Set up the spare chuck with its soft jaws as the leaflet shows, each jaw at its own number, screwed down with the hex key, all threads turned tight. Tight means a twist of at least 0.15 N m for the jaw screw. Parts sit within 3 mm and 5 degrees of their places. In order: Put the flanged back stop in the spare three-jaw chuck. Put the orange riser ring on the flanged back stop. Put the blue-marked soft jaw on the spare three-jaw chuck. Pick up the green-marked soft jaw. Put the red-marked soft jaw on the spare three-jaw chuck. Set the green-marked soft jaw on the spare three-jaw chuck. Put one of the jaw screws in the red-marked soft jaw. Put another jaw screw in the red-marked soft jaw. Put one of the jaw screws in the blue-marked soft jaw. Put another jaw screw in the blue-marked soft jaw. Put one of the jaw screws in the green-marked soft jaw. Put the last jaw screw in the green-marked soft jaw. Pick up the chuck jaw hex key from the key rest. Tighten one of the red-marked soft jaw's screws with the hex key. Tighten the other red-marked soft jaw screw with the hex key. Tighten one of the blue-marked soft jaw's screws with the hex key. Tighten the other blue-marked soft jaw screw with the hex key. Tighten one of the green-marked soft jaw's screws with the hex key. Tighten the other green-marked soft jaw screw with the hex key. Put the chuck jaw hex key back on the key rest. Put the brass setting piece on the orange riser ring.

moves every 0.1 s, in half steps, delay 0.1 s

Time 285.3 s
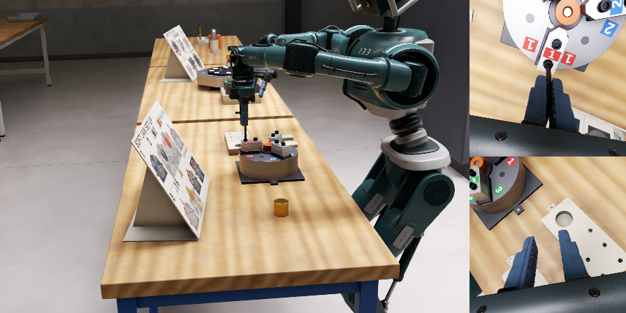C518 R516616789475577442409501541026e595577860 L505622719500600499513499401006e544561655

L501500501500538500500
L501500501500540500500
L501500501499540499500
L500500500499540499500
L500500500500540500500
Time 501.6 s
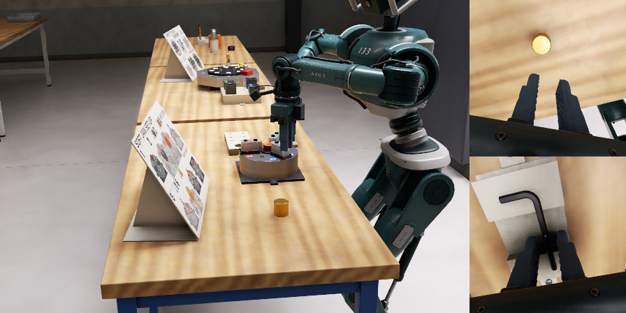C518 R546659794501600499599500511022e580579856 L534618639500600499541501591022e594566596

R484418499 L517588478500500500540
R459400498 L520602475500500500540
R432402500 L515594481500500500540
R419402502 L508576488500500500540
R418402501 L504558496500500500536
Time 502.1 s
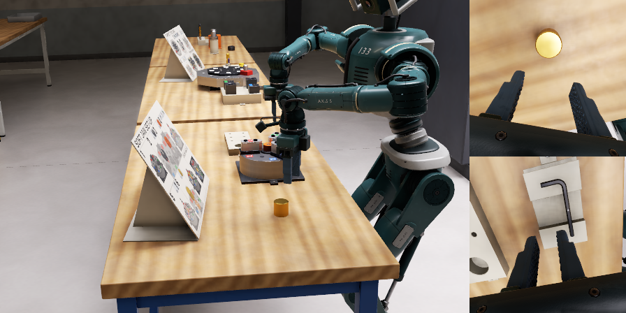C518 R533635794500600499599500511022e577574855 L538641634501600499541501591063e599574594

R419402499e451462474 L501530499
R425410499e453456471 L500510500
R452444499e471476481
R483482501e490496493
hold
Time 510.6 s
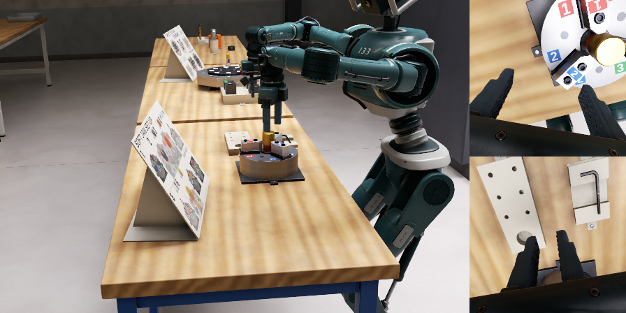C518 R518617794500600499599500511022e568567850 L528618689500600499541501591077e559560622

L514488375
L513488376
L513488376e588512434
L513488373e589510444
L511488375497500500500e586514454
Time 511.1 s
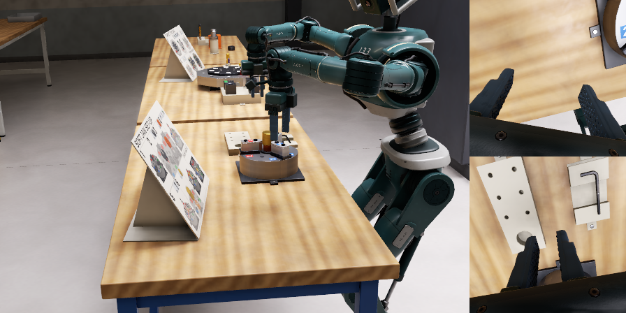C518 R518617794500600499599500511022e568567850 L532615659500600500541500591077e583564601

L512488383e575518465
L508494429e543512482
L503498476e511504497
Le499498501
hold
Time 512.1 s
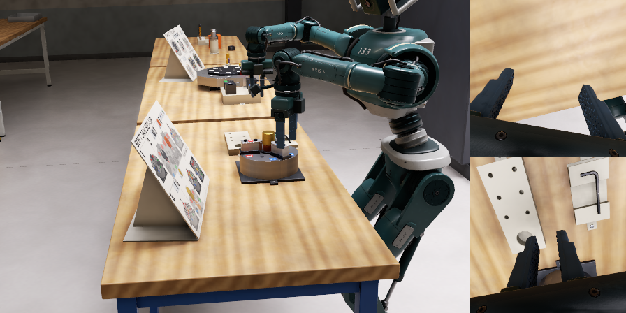C518 R518617794500600499599500511022e568567850 L534613640500600499541501591077e594566596

hold
hold
hold
hold
hold
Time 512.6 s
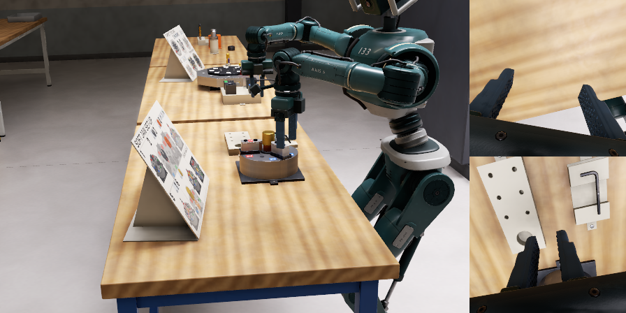C518 R518617794500600499599500511022e568567850 L534614640500600499541501591077e594566596

done
